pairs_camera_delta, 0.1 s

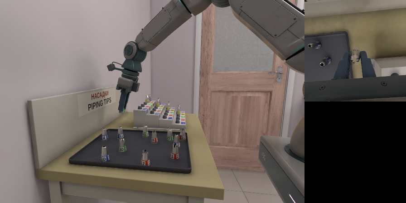R -123 23 692, -25 95 19, 18 -15 97, 20. Camera 233, -1 -99 -16

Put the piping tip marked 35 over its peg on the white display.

position x=+22 y=-27 z=+41 rotation rx=+0.0 ry=+0.0 rz=-0.1 grip=-5
